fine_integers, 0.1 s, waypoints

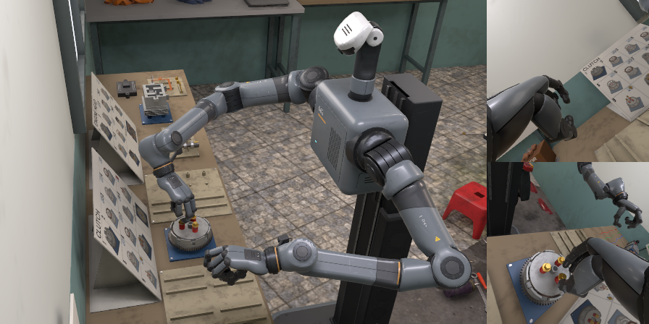R 551 -48 111, 1 1 -100, -50 86 0, 24, tips 17 26 124, 25 67 124, 6 67 124, -13 40 66. L 529 306 198, 64 -12 -75, -74 14 -66, 13, tips 17 -26 108, 26 -67 110, 6 -44 75, -13 -40 67. Base. Camera 731 1221 1154, -23 -80 -55, -97 25 4
55068,-4847,11140,-8172,30250,97,2415,1707,2621,12367,2534,6694,12428,560,6678,12449,-1313,4045,6635,52877,30601,19799,-16532,19893,-7454,1320,1722,-2571,10805,2578,-6705,10951,560,-4378,7497,-1309,-4010,6669,0,0,0

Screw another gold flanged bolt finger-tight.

55461,-4490,10945,-15410,27357,14,2487,1625,2608,12366,2537,6769,12427,560,6727,12450,-1332,4034,6605,52832,30691,19811,-16522,20005,-7452,1322,1716,-2584,10804,2603,-6707,10948,560,-4379,7507,-1330,-4009,6590,-2,-7,1
